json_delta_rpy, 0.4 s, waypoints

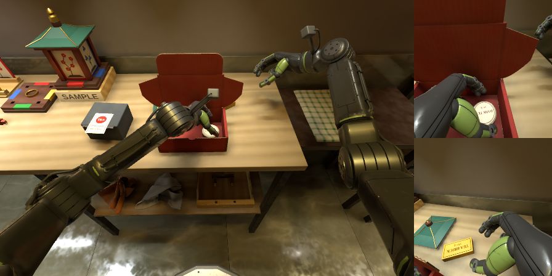R 691 -180 148, -5 71 -71, 100 7 0, 52, tips 15 13 124, 24 80 125, 6 80 125, -10 40 66, -21 39 60. L 560 -14 61, 16 -54 -83, -96 -29 1, 63, tips 14 -8 124, 23 -85 126, 7 -86 125, -10 -43 57, -22 -41 51. Base. Head 0 50. Camera 101 -1 539, 64 0 -77, 0 -100 0

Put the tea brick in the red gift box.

{"right": {"position": {"x": 0.0, "y": -0.4, "z": -0.1}, "rotation": {"roll": 0.4, "pitch": -0.1, "yaw": 0.2}, "thumb": {"thumb_x": -0.2, "thumb_y": 0.1, "thumb_z": 0.2}, "index": {"index_x": 0.1, "index_y": -0.2, "index_z": 0.0}, "middle": {"middle_x": 0.0, "middle_y": 0.2, "middle_z": 0.0}, "ring": {"ring_x": -0.1, "ring_y": 0.0, "ring_z": 0.0}, "little": {"little_x": 0.0, "little_y": 0.1, "little_z": 0.0}}, "left": {"position": {"x": -10.6, "y": 44.3, "z": 55.8}, "rotation": {"roll": 0.1, "pitch": 0.1, "yaw": -0.1}, "grip": 0.66, "thumb": {"thumb_x": 0.1, "thumb_y": -0.4, "thumb_z": 0.0}, "index": {"index_x": 0.0, "index_y": -1.2, "index_z": 0.0}, "middle": {"middle_x": -0.1, "middle_y": -0.8, "middle_z": 0.0}, "ring": {"ring_x": 0.1, "ring_y": 1.1, "ring_z": 7.2}, "little": {"little_x": 0.0, "little_y": 1.1, "little_z": 6.0}}, "base": {"forward": -0.1, "left": -0.2, "turn_left": 0.0}}
